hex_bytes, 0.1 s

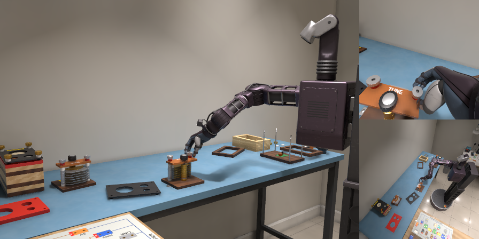R 48 345 1334, -39 91 -17, -40 0 92, 15, tips -1 27 101, 23 53 105, 5 56 106, -8 34 48, -18 34 44. Base. Camera 455, 0 15 99, 100 -1 0

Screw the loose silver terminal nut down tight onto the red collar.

8058057FE8C780265585E8287FE8097ED80F7FE8008008007FA7FE8107FA7FE810800800800
